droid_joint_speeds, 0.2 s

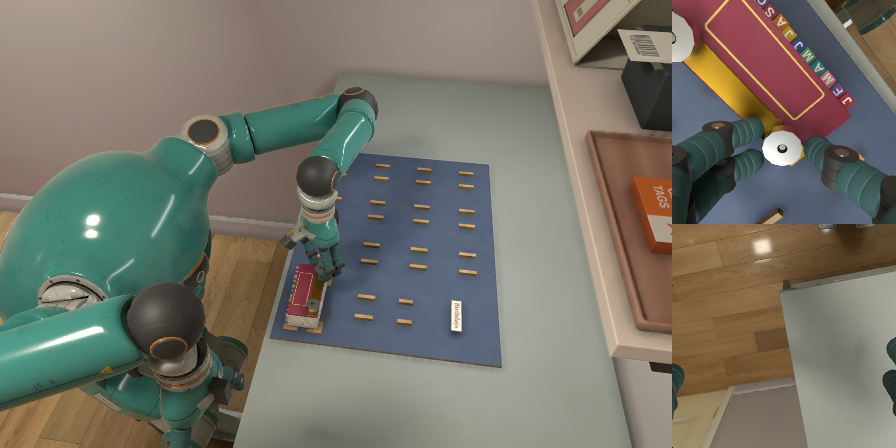R joints 46 134 9 106 137 -99 -59, 371 -346 1073, 0 0 -100, 0 100 0, 126, tips 0 -75 146, 12 74 147, -12 74 147. L joints 114 62 -58 129 -77 99 -123, 378 105 888, 0 0 -100, -79 62 0, 25, tips 0 22 146, 12 -21 147, -12 -21 147. Torso joints 336. Base. Camera 615 -610 1754, -19 68 -70, 96 27 0

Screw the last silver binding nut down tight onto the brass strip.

[0.00, 0.00, 0.00, 0.00, 0.00, 0.00, 0.00, 0.00, 0.000, 0.000, 0.000, 0.000, 0.000, 0.000, 0.000, 0.000, 0.000, 0.14, 0.04, -0.17, 0.01, 0.04, -0.11, 2.08, 0.79, 0.000, 0.005, 0.000, 0.000, 0.000, 0.000, 0.000, -0.005, 0.000, -0.001, 0.000, 0.000, 0.00]
